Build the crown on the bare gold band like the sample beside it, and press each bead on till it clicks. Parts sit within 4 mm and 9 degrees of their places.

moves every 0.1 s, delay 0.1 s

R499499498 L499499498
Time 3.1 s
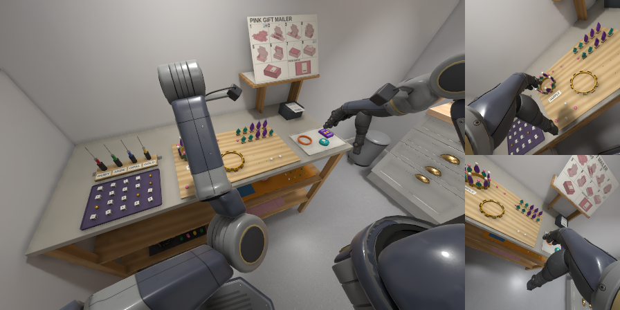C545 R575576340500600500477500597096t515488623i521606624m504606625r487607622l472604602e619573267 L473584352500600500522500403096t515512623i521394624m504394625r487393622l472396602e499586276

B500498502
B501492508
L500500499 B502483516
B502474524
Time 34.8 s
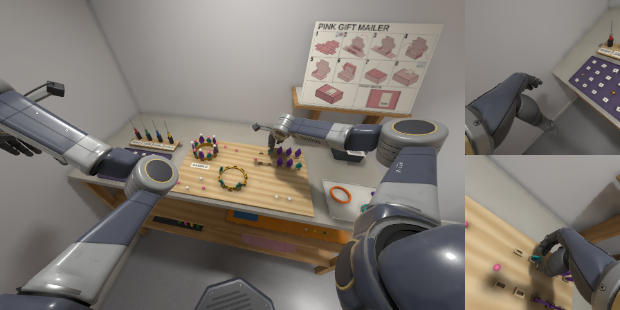C545 R546639396500600500521500598015t515531624i524561626m507561626r490540566l479539560e591561314 L370583331500600499589500454096t515512623i521394624m504394625r487393622l472396602e451579304

R499504499t500504500i500494500m500494500
Rt500504500i500494499m500494499
Rt500504500i500494499m500494499
Rt500504500i500496500
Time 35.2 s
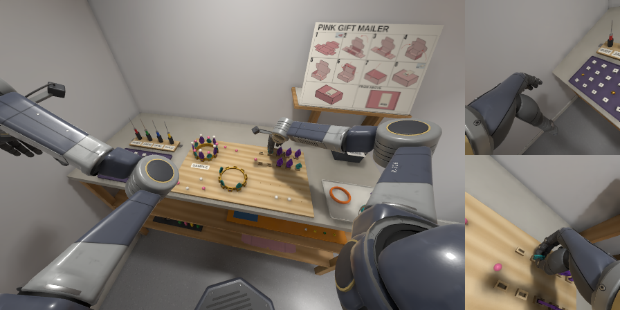C545 R546642396500600500521500598004t515536624i524554626m507554626r490540566l479539560e590562314 L370584331500600499589500455096t515512623i521394624m504394625r487393622l472396602e452579304

Rt500504498i499499499m500499499
Rt501511496i498496498m499496497r500501498l500500498
Rt502516494i498494497m499493496r500500497
R500497498t502516494i498493497l501500497
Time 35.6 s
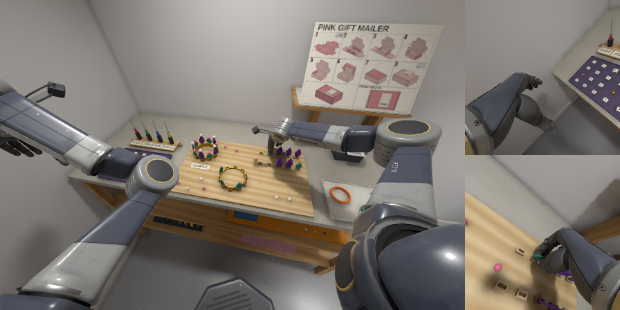C545 R546642396500600500520500598001t515537624i524553625m507553625r490540566l479539559e590562314 L370584331500600499589500454096t515512623i521394624m504394625r487393622l472396602e452579304

R500488498i498492496m499492496r500500497
R498479498r500500497l501501497
R490480494501500500500i498492497
R479485488r500500497l500500498
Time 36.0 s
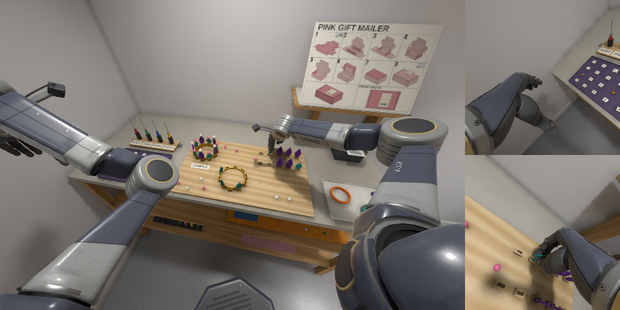C545 R546637396500600500520500598000t515538624i523552625m506552625r490540562l479539556e591559313 L370584331500600499589500454096t515512623i521394624m504394625r487393622l472396602e452579304

R464489480501501500500l500500498
R452491473502501501500e482492511
R445494469502501501500r500501498l500501498e477495514
R444497468e471499517
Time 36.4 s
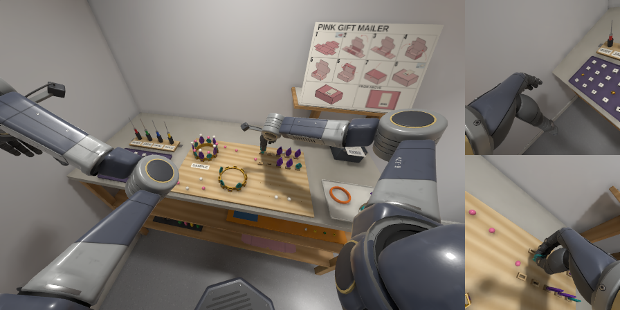C545 R532632388499600502521498598000t515538624i523553625m506552625r490540559l479540553e587556316 L370584331500600499589500454096t515512623i521394624m504394625r487393622l472396602e452579304

R445500469501501501500e467504518
R449503471502501501500t501515495r499501498l500501499e467505516
R461506477e471507513
R475507485501500500500e477506509
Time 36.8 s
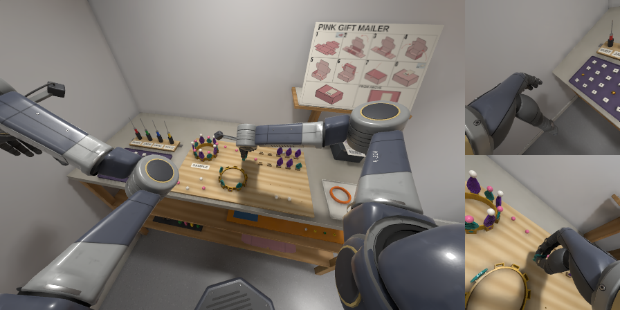C545 R508632376498600505523496597000t515538624i523553625m506552625r490541557l479541552e574556323 L370584331500600499589500455096t515512623i521394624m504394625r487393622l472396602e452579304

R488505492r500502499e487506505
hold
R500500499
hold
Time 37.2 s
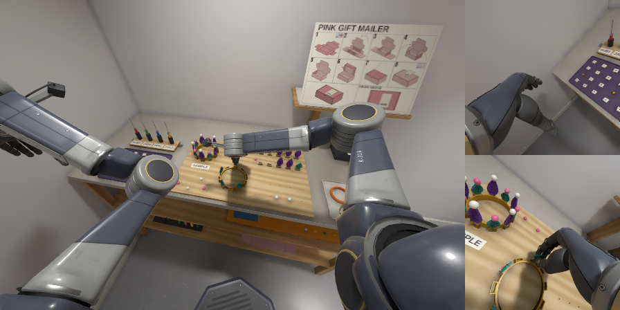C545 R501635372498600506523495597000t515538624i523553625m506552625r490543556l478542551e569558325 L370584331500600499589500454096t515512623i521394624m504394625r487393622l472396602e452579304

hold
hold
R500500499
R500503498500499500500
R500505498500498500500
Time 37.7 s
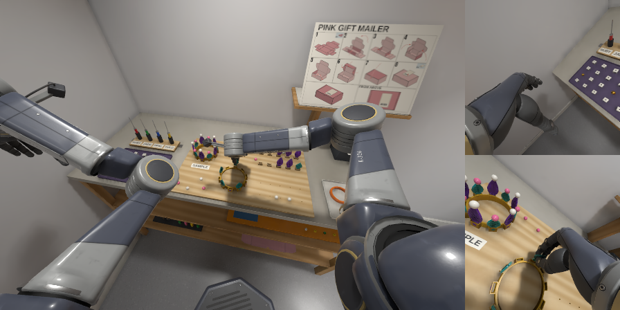C545 R501635372498600505523495597000t515538624i523553625m506552625r490543556l478542551e569559325 L370584331500600499589500454096t515512623i521394624m504394625r487393622l472396602e452579304

R500505499
R500505499
R500505499
R500505499
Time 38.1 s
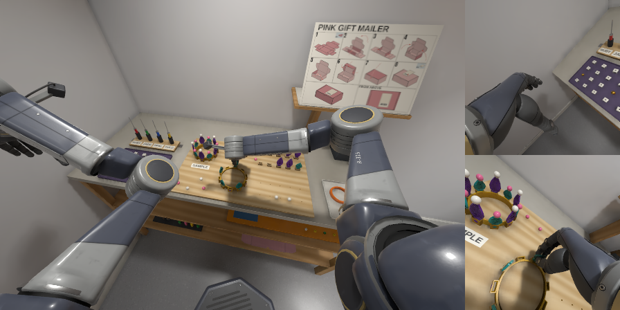C545 R501638372498600505521495598000t515538624i523553625m506552625r490543556l478542551e569560325 L370584331500600499589500454096t515512623i521394624m504394625r487393622l472396602e452579304

R500505499
R500504499
hold
hold
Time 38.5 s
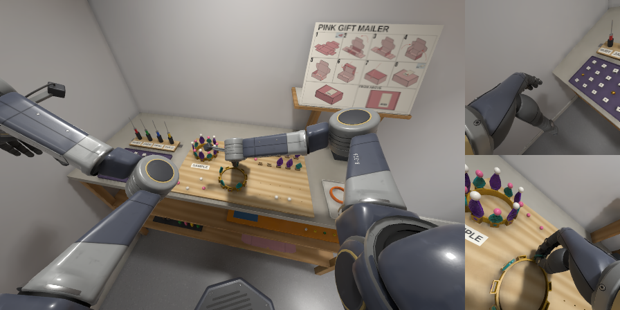C545 R501640372498600505521495598000t515538624i523553625m506552625r490543556l478542551e568562326 L370584331500600499589500454096t515512623i521394624m504394625r487393622l472396602e452579304

hold
R500500499t500508497i499495498m500496498
R500501499t500501500i500499500m500499500
Rt500499500i500501500m500501500
R500499499t500498500i500503500m500503500
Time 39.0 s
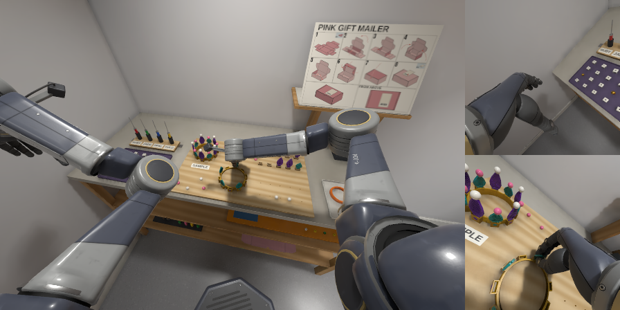C545 R501640372498600505521495598001t514537624i523553626m506553625r490543556l478542551e568562326 L370584331500600499589500454096t515512623i521394624m504394625r487393622l472396602e452579304

R500494499t500497500i500504500m500504500
R500487499t500493500i500509500m500509500r500499502l500499501e498492500
R500481499t500492500i500510500m500510500r500498504e499487499
R502477499m500508500r500497505l501498505
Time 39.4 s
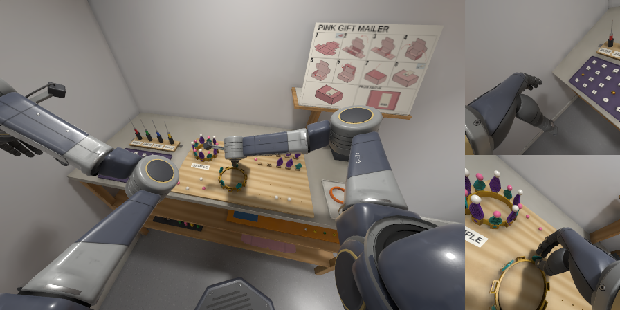C545 R501637372498600505521495598012t514532624i523559625m506559625r490543557l478541552e568561325 L370584331500600499589500455096t515512623i521394624m504394625r487393622l472396602e452579304

R513478499499500499500r500499506l500499504
R528482499t501499500i501502500m500502500l500499503
R547487499499500500500r500500504l500500502e540487480
R561490499499500500500r500500502e548487472
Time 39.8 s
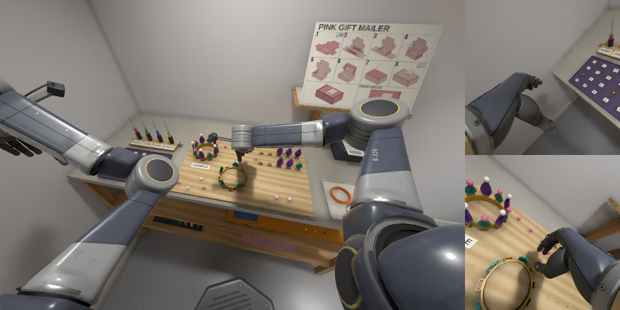C545 R509628372499600504521496598023t515528624i523565625m506565625r490541563l478540556e575554323 L370584331500600499589500454096t515512623i521394624m504394625r487393622l472396602e452579304

R569493499499500500500r500500502l501500502e553500465
R571496499498499500500e553507459
R571500499l500500502e546503456
R570502499499500499500e535498458
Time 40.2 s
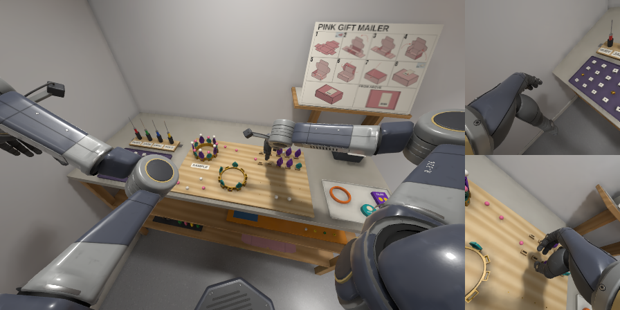C545 R539626372499600502520498598023t515528624i524566625m506566625r490541565l479539558e597552307 L370584331500600499589500454096t515512623i521394624m504394625r487393622l472396602e452579304

R569505499499500499500l500500501e529499459
R565508499499500499500e523503464
R551513499499500499500e516507474
R535518499e509510486
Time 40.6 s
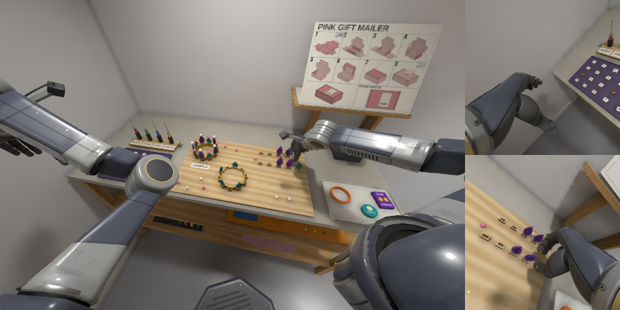C545 R568629372500600501520499598023t515528624i524566625m506566625r490541565l478539559e611552289 L370584331500600499589500454096t515512623i521394624m504394625r487393622l472396602e452579304

R517518499r500499501
R504514499
R499508499
hold
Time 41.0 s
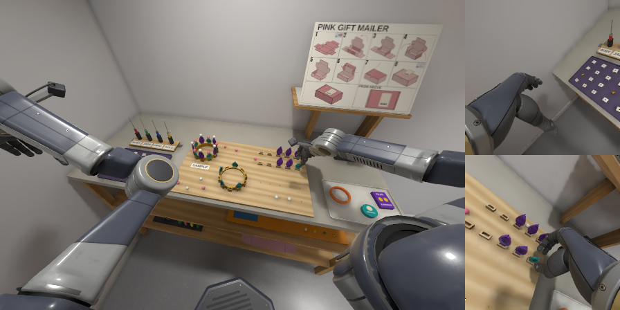C545 R575636371500600500520500598023t515528624i524566625m506566625r490540566l478539559e613557285 L370584331500600499589500454096t515512623i521394624m504394625r487393622l472396602e452579304

hold
hold
R499505499t500505500i500495500m500495500
R499510499
R500511499i500495500m500495500
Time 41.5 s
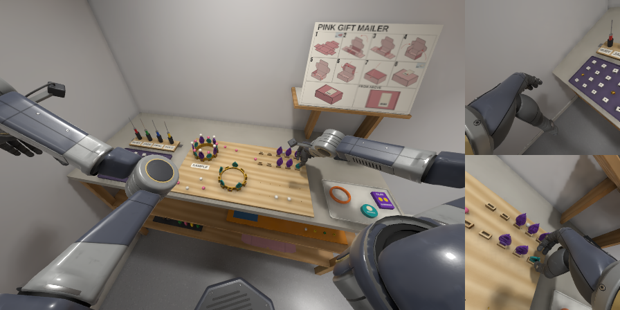C545 R575637372500600500520500598022t515528624i524565625m506565625r490540566l478539559e613558285 L370584331500600499589500454096t515512623i521394624m504394625r487393622l472396602e452579304

R500508499500500500500t500504500i500495500m500495500
R499504498t500504500i500495500m500495500
Ri500495500m500495500
Rt500504500i500494500m500495500
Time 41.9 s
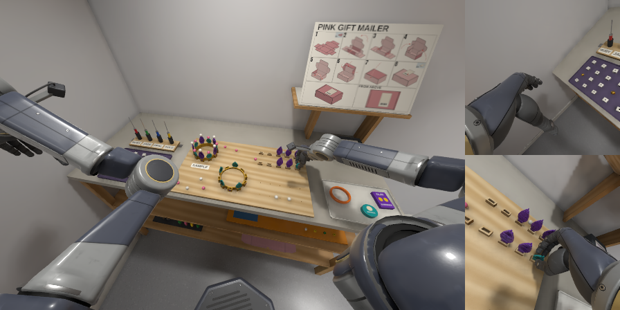C545 R575641371500600500520500598009t515534624i524558626m506558625r490540566l478539559e613561285 L370584331500600499589500454096t515512623i521394624m504394625r487393622l472396602e452579304

Rt500504500i500494500m500495500
Rt500504500m500495500
Rt500503499i499498499m500499499
Rt501510497i498496498m500497498r500501498l500500499
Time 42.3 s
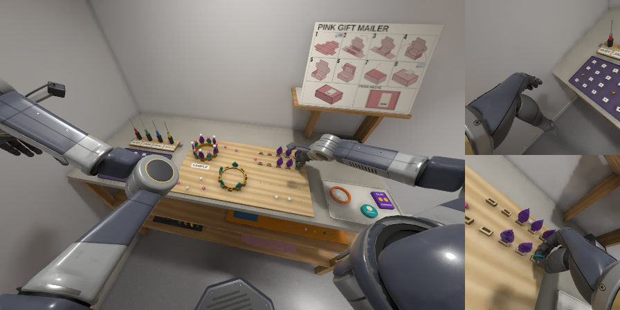C545 R575641371500600500520500598002t515537625i525553626m506553626r490540566l478539559e613561285 L370584331500600499589500454096t515512623i521394624m504394625r487393622l472396602e452579304

R500498499t501516494i498493497m500494496r500500497l501500497
R500489499t502517494i498492497m499493496r500500497e498491502
R498478499500499500500t502517494i498491497m499491496r500500497e498482500
R493471497500495500500r500500497l501500498
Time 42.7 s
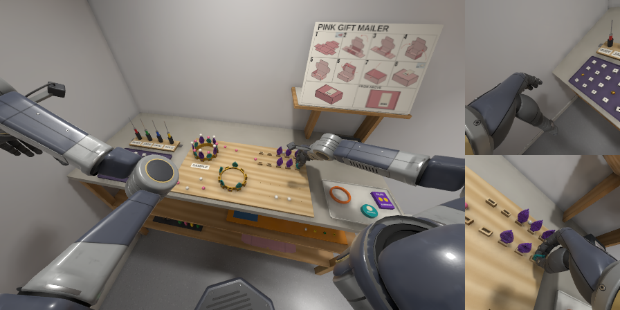C545 R575640371500600500520500598000t515539624i524553626m507553625r490540564l479539557e613559285 L370584331500600499589500454096t515512623i521394624m504394625r487393622l472396602e452579304

R486469496500489500500r500500497l500500498
R475473494501479500500r500500497l500500498
R465479492501470501500r500500497l500500498
R460487490500466501500
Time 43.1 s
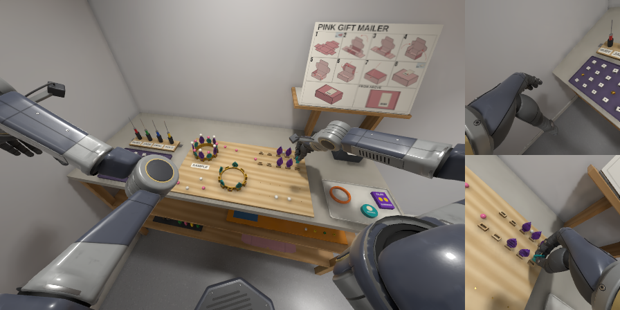C545 R569628370500600500502500600000t515538624i524552626m506553625r490540561l479539555e613552283 L370584331500600499589500455096t515512623i521394624m504394625r487393622l472396602e452579304

R458494490501464501500r500501497l500501498e500510505
R456499490501462501500
R457501490501462501500
R456504489500462501500
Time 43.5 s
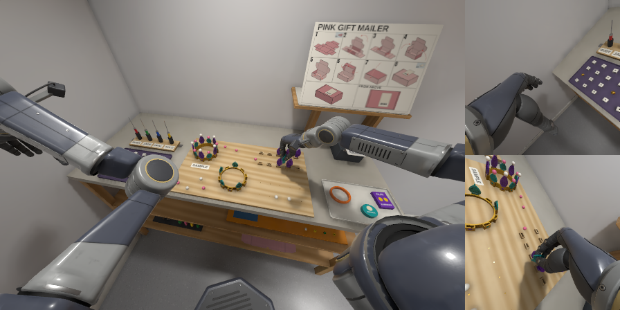C545 R551624367498600501451498587000t515539624i524552626m506553625r490541557l479540552e613555284 L370584331500600499589500454096t515512623i521394624m504394625r487393622l472396602e452579304

R457506489500462501500r499501499l500501499e487531527
R457507490500462501500
R457509490500463501500
R458511490500464501500r500502499e471523535
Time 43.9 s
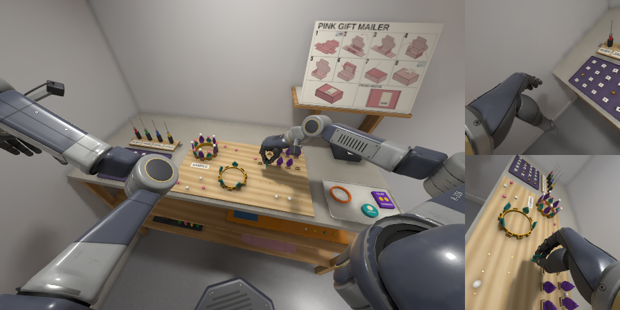C545 R532626362497600499412497547000t515539624i524552626m506553625r490541556l478541551e608568295 L370583331500600499589500454096t515512623i521394624m504394625r487393622l472396602e451578304

R461513491500466501500e468519533
R469513492500473501500e471514527
R479512494500482501500
R490507496500491500500
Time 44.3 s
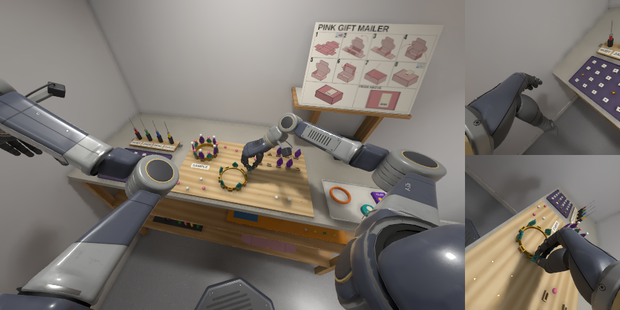C545 R515632359496600497400496499000t515539624i524552626m506553625r490543556l478541551e597578308 L370584331500600499589500454096t515512623i521394624m504394625r487393622l472396602e452579304

R497501498501497500500
R500499499
hold
hold
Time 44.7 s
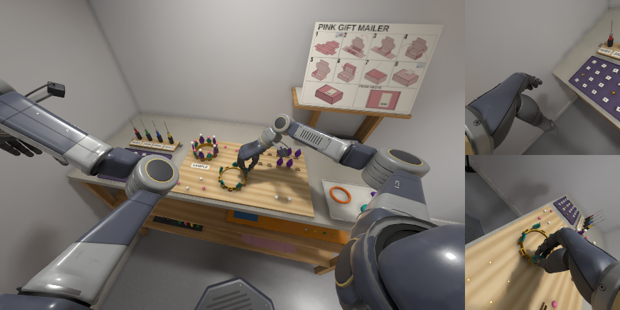C545 R513634358496600497401495491000t515539624i524552626m506553625r490543556l478541551e594579310 L370584331500600499589500454096t515512623i521394624m504394625r487393622l472396602e452579304

hold
R500500500
hold
hold
R500499499
